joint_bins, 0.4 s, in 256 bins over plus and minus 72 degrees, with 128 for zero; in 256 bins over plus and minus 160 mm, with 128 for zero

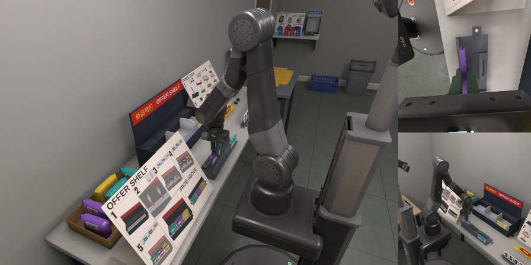R joints 14 24 120 0 36 -103, 333 -135 108, 0 0 -100, 100 -1 0, 8. Torso joints 508. Base. Camera 4 684 784, 37 -75 -54, -91 -42 -4

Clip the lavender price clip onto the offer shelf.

136 138 102 128 144 120 0 128 128 128 128
